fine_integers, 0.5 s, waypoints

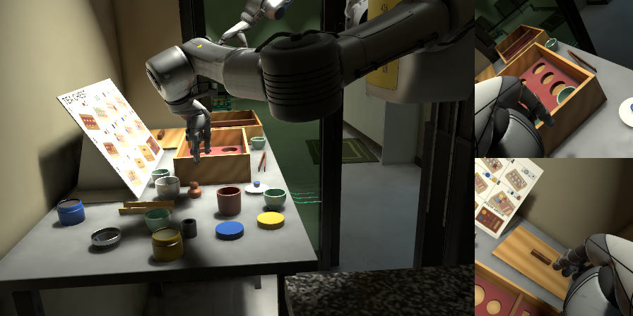R 486 -491 284, 0 0 -100, 100 0 0, 104, tips 9 -10 133, 25 112 135, 7 113 135, -11 113 131. L 574 88 110, -4 1 -100, 19 98 0, 40, tips 12 -12 134, 16 -90 136, 6 -47 80, -11 -43 71. Base. Camera 489 986 372, 0 -95 -30, -100 1 -5
48648,-49147,28397,-22187,-22187,-11,10370,875,-1001,13306,2489,11228,13491,651,11270,13533,-1137,11311,13134,57379,8759,10984,-3006,-30893,-117,4041,1222,-1178,13401,1585,-8971,13574,644,-4708,7994,-1071,-4339,7129,0,0,0

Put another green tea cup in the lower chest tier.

48659,-49150,28429,-22192,-22192,11,10370,877,-993,13308,2491,11221,13493,655,11266,13535,-1140,11305,13136,62614,19205,9922,6565,-31616,-222,4052,1235,-1159,13405,1628,-8982,13574,622,-4704,7971,-1070,-4346,7104,-2,-3,1
